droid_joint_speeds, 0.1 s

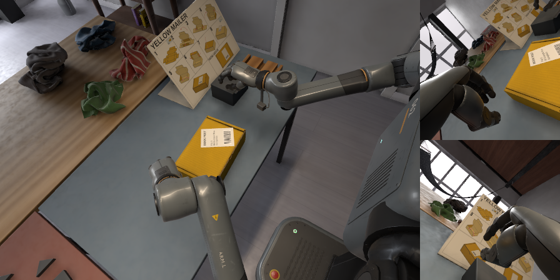R joints 2 51 -35 107 -46 -36 96, 601 -238 153, 67 -1 -74, 74 -1 67, 5, tips 17 31 124, 25 62 125, 6 44 74, -13 40 66. L joints 5 37 -21 128 29 -69 15, 524 162 164, 12 -6 -99, -88 45 -13, 27, tips 16 -25 124, 25 -68 125, 6 -68 125, -15 -69 121. Torso joints 732. Base. Camera 230 311 794, 37 -41 -83, -83 -55 -10

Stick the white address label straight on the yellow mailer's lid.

[0.21, 0.26, -0.30, 0.26, 0.69, -0.21, -0.41, 0.93, 0.000, -0.023, 0.004, -0.001, 0.015, 0.000, 0.000, 0.000, 0.000, 0.000, 0.000, 0.000, 0.01, 0.00, 0.00, -0.01, 0.00, 0.00, 0.00, 0.72, 0.000, 0.000, 0.000, 0.000, 0.000, 0.000, 0.000, 0.000, 0.000, 0.000, 0.000, 0.000, 0.000, 0.000, 0.000, 0.00]
